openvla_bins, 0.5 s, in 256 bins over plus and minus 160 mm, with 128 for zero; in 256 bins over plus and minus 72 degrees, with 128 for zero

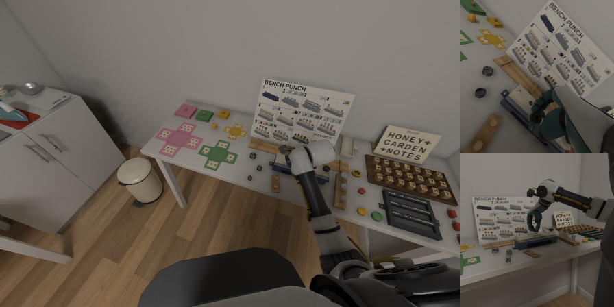R 275 41 763, 0 64 77, 19 -75 63, 20, tips 15 29 125, 23 64 125, 7 66 126, -10 42 56, -22 42 51. Base. Camera 1517, 0 -64 -77

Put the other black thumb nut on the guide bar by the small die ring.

96 92 148 128 109 104 12 128 131 127 129 126 127 128 126 127 128 129 128 128 128 128 128 128 128
